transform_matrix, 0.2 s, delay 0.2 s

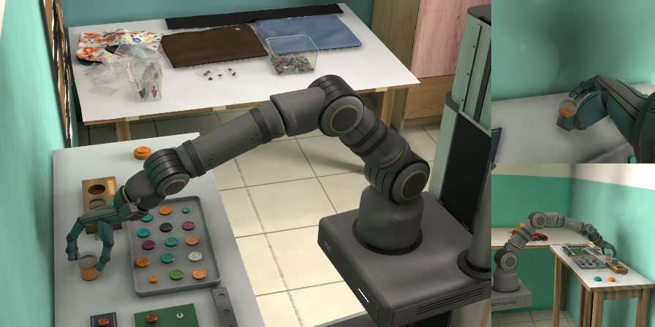R 688 11 35, 39 34 -86, 66 -75 0, 44, tips 13 11 104, 18 68 106, 3 67 105. Base. Camera 758 931 847, -30 -76 -57, -93 37 0
matrix: 0.643 0.660 0.389 0.688 0.568 -0.751 0.337 0.011 0.514 0.004 -0.858 0.035; gripper: 0.044; thumb: 0.013 0.011 0.104; index: 0.018 0.068 0.106; middle: 0.003 0.067 0.105
base: 0.000 0.000 0.000

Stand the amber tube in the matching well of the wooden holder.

matrix: 0.643 0.660 0.389 0.688 0.567 -0.751 0.337 0.011 0.514 0.004 -0.857 0.035; gripper: 0.029; thumb: 0.013 0.018 0.104; index: 0.018 0.059 0.106; middle: 0.003 0.059 0.105
